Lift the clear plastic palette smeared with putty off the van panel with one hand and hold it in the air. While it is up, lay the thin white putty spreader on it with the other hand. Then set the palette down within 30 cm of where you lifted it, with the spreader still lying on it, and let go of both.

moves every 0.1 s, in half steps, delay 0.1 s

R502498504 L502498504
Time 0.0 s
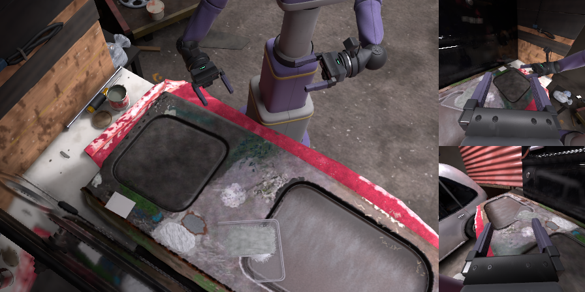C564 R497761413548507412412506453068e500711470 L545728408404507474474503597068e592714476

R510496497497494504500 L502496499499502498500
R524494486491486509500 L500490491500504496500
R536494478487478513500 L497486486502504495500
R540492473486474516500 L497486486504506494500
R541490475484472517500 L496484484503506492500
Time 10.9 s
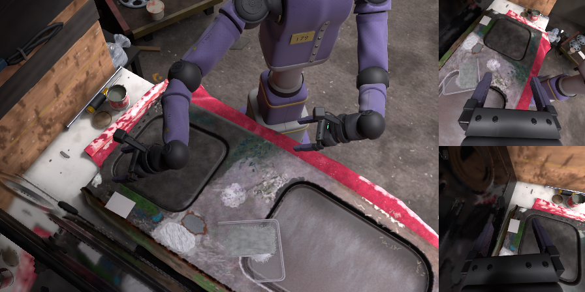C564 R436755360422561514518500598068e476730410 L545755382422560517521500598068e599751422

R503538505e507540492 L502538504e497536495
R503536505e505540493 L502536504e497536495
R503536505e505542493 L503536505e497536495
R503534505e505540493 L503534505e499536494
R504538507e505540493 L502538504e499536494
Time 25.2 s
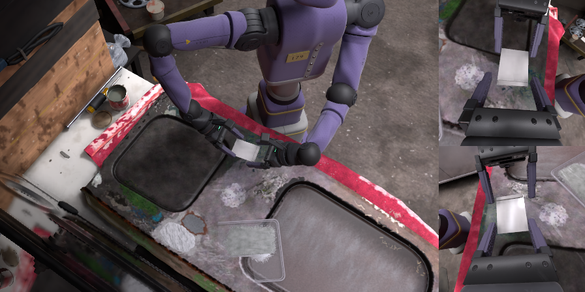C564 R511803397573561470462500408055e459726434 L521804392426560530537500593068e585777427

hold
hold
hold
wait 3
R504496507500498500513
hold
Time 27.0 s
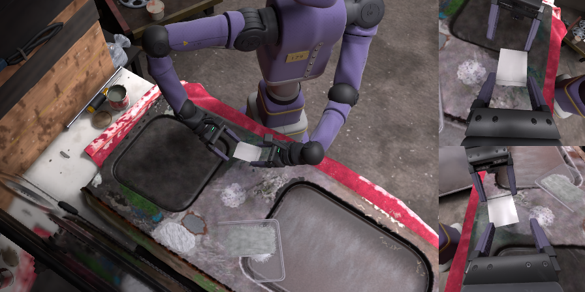C564 R508803392575546453450493414061e458731437 L525803390425561525532500595055e588779428

R528498462480526481497 L563488487501476502500
R524498463480526483500 L564486486500476500500
R524498463481528485496 L564486484500476500500
R525498461481530485500 L564488484500476500500
R525498461485532487497 L564488484500476500500
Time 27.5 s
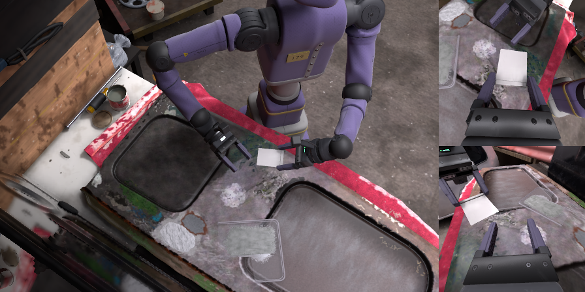C564 R515802381567522429430488430052e459746436 L542800386421560508510500599055e600784433

R525500461488532488500 L564488484500474500500
R526502458490534489496 L564488486500474500500
R527500455492536493500 L566488485500476500500
R529500455496538497496 L565488483500476500500
R530504452502538499500 L564488484500476500500
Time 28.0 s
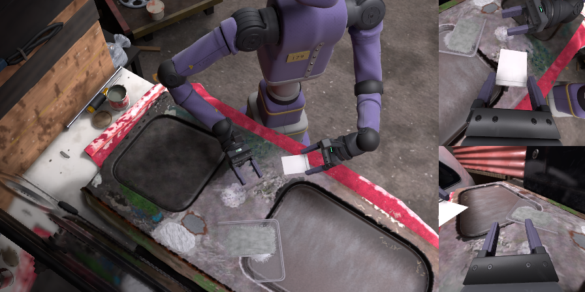C564 R522803368543507410411489456045e465764434 L559797381421560489486500599055e610785438

R532506451507536501496 L554488487498480501500
R532506451512534505500 L540492491498484501500
R533508450518530509495 L522496496500490500500
R534510452523526511500 L509498500
R533508455527522514497
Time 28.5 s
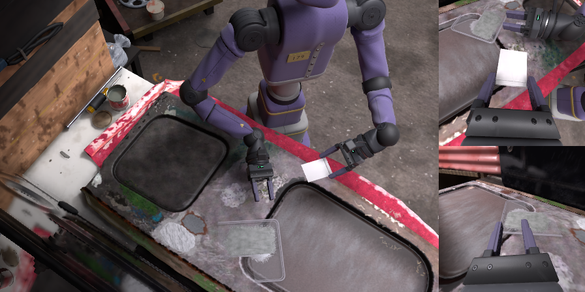C564 R530805354511516402402488487032e480778428 L572794377424560476470500595055e615785441

R532508457529516514500
R531508460530512516496
R531508463532508515500
R527506469531506514500
R520504477528504511500
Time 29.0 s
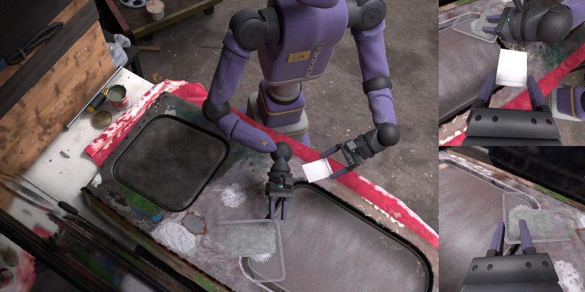C564 R539809341493542410403476496025e496780415 L572794377424560476470500595055e615785441

R514502484521502507497
R512500492513500505500
R507500496508500503500
hold
hold
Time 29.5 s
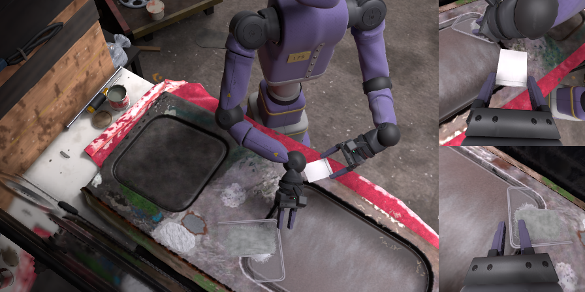C564 R543810337488557419405471493022e504777409 L572794377424560476470500595055e615785441

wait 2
L499498503
R496498502
L498500501
hold
L499498503
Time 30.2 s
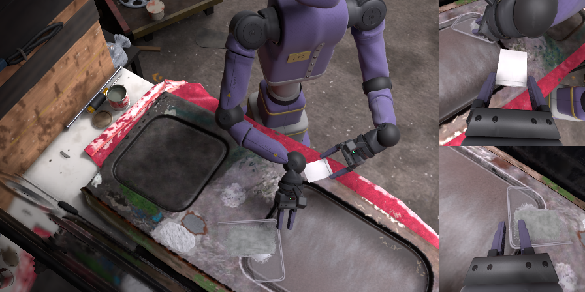C564 R542810336488557419405471493022e504777409 L572795377424560476470500595055e615785441

hold
R498502501
R497516490
R497530481
R499538476498502501500
R497540477
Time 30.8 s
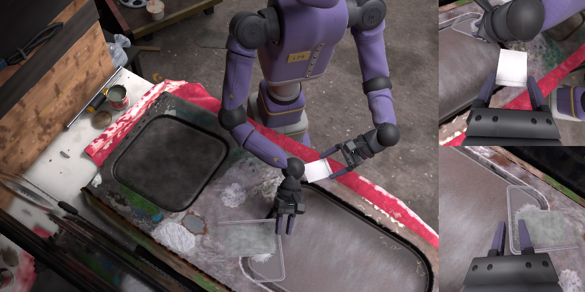C564 R542815333488557419405470494022e506777409 L572794377424560476470500595055e615785441

R497532486
R498522496
R500518500
R499514503
R500506504
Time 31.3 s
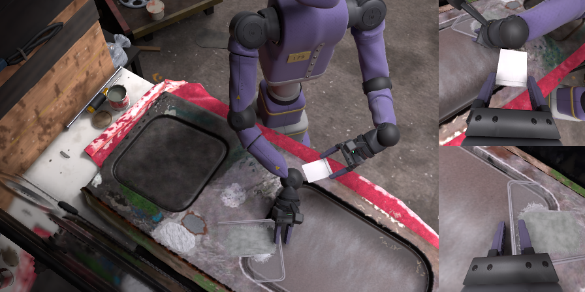C564 R542823329487557419405470494022e512778408 L572794377424560476470500595055e615785441

hold
R499500503
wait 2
R499500503502500499479
hold
R499500503500500500500
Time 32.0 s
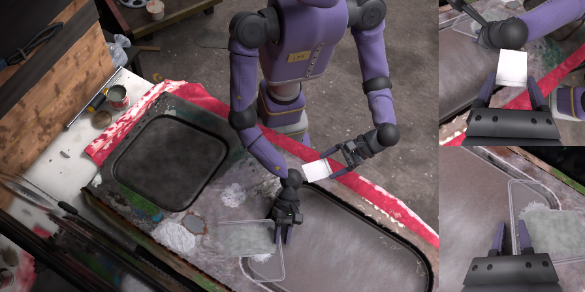C564 R542824329487557419405470494021e513778408 L572794377424560476470500595055e615785441

hold
hold
hold
R500492504500498500500
R500476504499488498500
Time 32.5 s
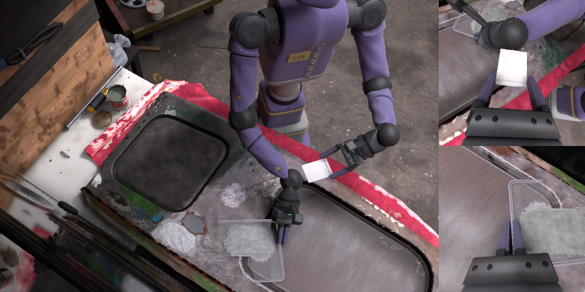C564 R542824329488557419405471494004e513778408 L572794377424560476470500595055e615785441

R504460507499478498500
R505454515501470497500
R506456526501466497500
R508466538499466498500
R511476548501466497500
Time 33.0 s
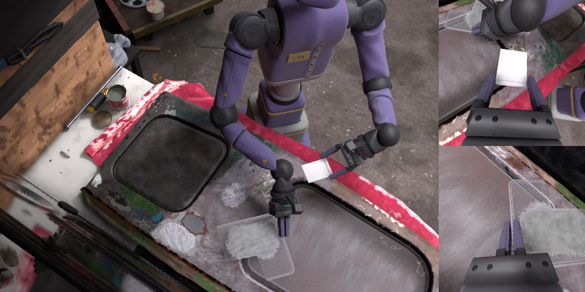C564 R543814334509557419408473471004e500775409 L572794377424560476470500595055e615785441

R511484559501464497500
R510492566501464497500
R511494568503466496500
R511494568503466496500
R512494570501464497500
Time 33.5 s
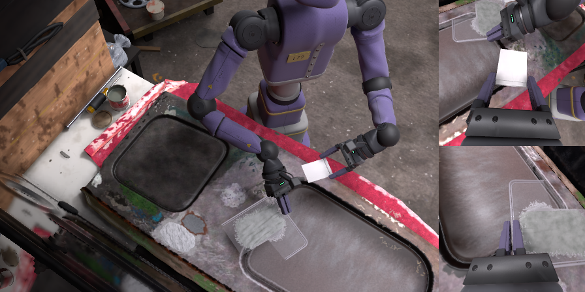C564 R546811350535558426422475443004e484772415 L572794377424560476470500595055e615785441

R510496571502464499500
R510496571504464498500
R510494571504464498500 L496500502
R510494571504466498500 L480504496
R511494572502466499500 L462508492
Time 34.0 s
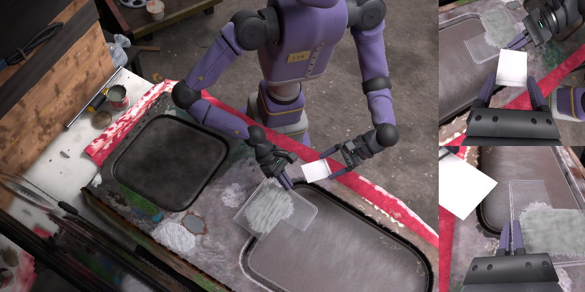C564 R549810369558558443444478420004e474765419 L571795376424560476470500595055e615785441

R511494572501464497500 L451510486499500498500
R510496571504464498500 L447512484501500497500
R509496567504468498500 L446512485
R508494561502472499500 L448512485499498498500
R507496546502478499500e498476487 L457510490499498498500
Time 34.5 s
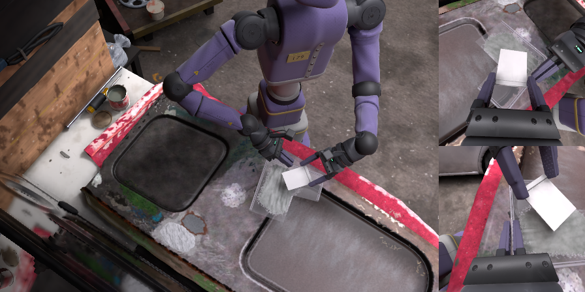C564 R551809385572558463469480407004e469758421 L558798372424561477470499595055e607785436

R506498530502486499500 L470506493
R504498516500492500500 L485502496
R502500508 L496500502499500498500
R502500504
hold
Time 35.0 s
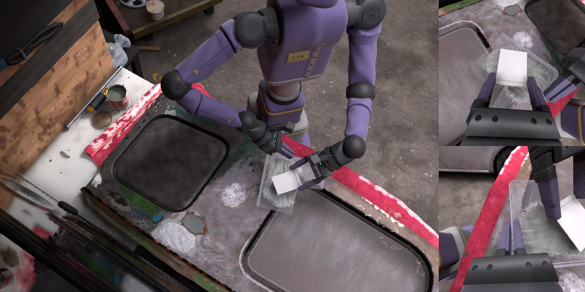C564 R552808392577558472480481404004e468755420 L551800370426563476470500595055e602784434

hold
hold
R504500504
L504498503
hold
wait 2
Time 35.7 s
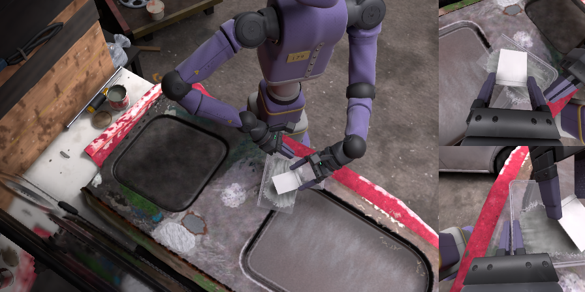C564 R552808392577558473480481404004e468755420 L551800370426562476470500595055e602784434

L492510502
L484524499498500501500
L484526499497500499500
L491522500497500499500
L496516502
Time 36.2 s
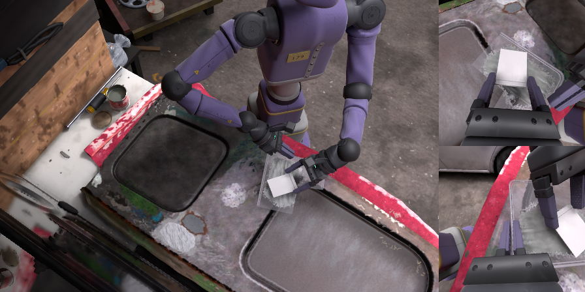C564 R552808392577558472480481404004e468755420 L548805369426562476470501595055e600785434

L499512503
hold
L502500504
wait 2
L501498502500500500510
hold
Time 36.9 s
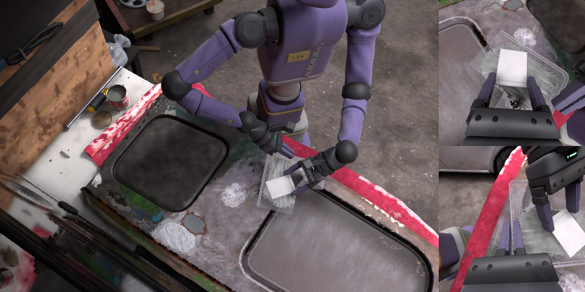C564 R552808392577558472480481404004e468755420 L547807369426562475470502595055e599785435

hold
L502498504
L504496504
L509480505
L515464508497500499500
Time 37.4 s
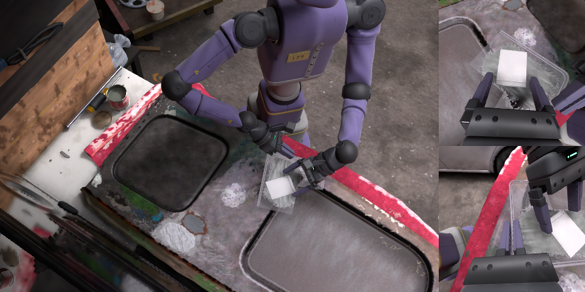C564 R552808392577558472480481404004e468755420 L548807369426562475470501595065e599785435

L534456514
L553456521
L557462521
L554472520500500500503
L541480515
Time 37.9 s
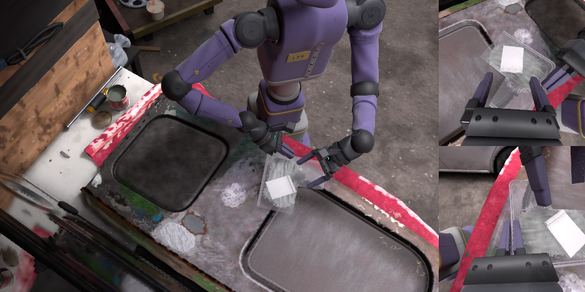C564 R552808392577558473480481404004e468755420 L556798372426562474469503595065e606785436

L528486511
L515492508
hold
hold
hold
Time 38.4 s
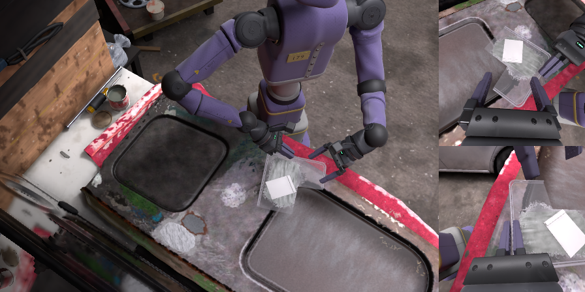C564 R552808392577558472480481404004e468755420 L564794375426563474469503595068e611785438

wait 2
R501500497500504500500
R500500491500508500500
R500500478498514501500
R499500467500520500500e509508491
R495502453500528500500 Le506496495
